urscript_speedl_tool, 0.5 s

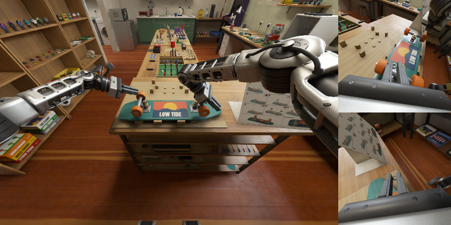R 222 346 381, 73 64 -23, -31 0 -95, 12. L -170 332 481, 84 47 27, 31 0 -95, 12. Base. Head 0 45. Camera 473, 0 71 71, 100 0 0

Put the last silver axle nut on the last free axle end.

speedl(in_tool([0.013, 0.006, -0.019, 0.21, -0.10, -0.98]), a=5) # right
rq_move(255) # right
speedl(in_tool([-0.006, 0.087, -0.034, 0.09, -0.51, 1.45]), a=5) # left
rq_move(255) # left
set_base([-0.001, 0.000, 0.000])
set_head([0.00, 0.00])
